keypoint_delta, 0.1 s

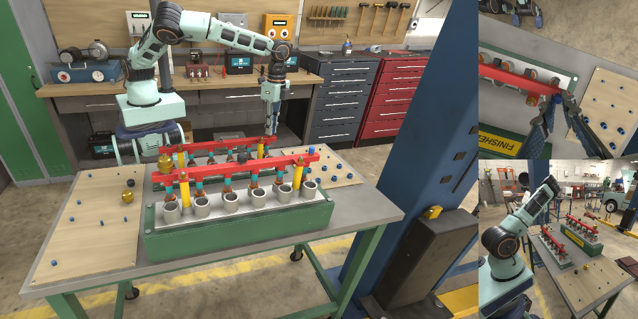R 135 407 869, 0 100 0, 65 0 76, 15. Base. Camera 567, 1 54 84, 100 -3 0

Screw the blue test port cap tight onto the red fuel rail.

R500500500503500506496500494 B500500500
